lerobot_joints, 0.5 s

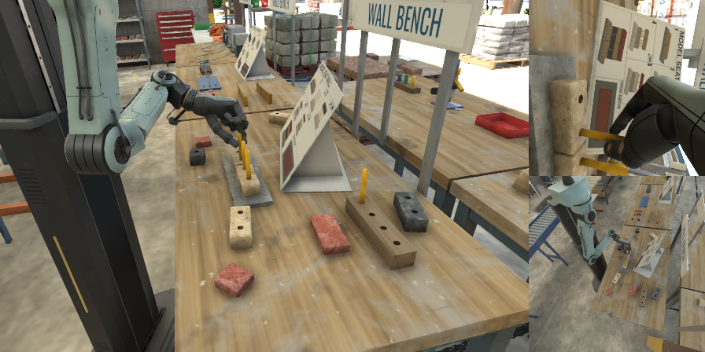R joints -91 -25 128 -64 -96 16, 292 177 973, 59 -54 -60, 70 71 6, 1, tips 19 40 149, 22 69 150, 8 53 83, -13 50 73. Torso joints 753. Base. Camera 512 -701 1359, -15 86 -49, 99 15 -4
{"j1.pos": -90.8, "j2.pos": -25.0, "j3.pos": 127.5, "j4.pos": -64.2, "j5.pos": -96.2, "j6.pos": 16.0, "grip.pos": 1, "thumb_x.pos": 19.3, "thumb_y.pos": 40.3, "thumb_z.pos": 148.7, "index_x.pos": 21.5, "index_y.pos": 68.5, "index_z.pos": 150.5, "middle_x.pos": 8.4, "middle_y.pos": 52.9, "middle_z.pos": 82.7, "ring_x.pos": -13.2, "ring_y.pos": 49.7, "ring_z.pos": 73.1, "t1.pos": 752.5, "forward.pos": 0.0, "left.pos": 0.0, "turn_left.pos": 0.0}

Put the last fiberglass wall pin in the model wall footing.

{"j1.pos": -90.8, "j2.pos": -24.7, "j3.pos": 129.8, "j4.pos": -64.5, "j5.pos": -97.3, "j6.pos": 13.6, "grip.pos": 9, "thumb_x.pos": 19.6, "thumb_y.pos": 33.0, "thumb_z.pos": 148.7, "index_x.pos": 20.6, "index_y.pos": 76.6, "index_z.pos": 150.4, "middle_x.pos": 8.3, "middle_y.pos": 52.9, "middle_z.pos": 84.2, "ring_x.pos": -13.2, "ring_y.pos": 49.2, "ring_z.pos": 74.6, "t1.pos": 752.6, "forward.pos": 0.0, "left.pos": 0.0, "turn_left.pos": 0.0}
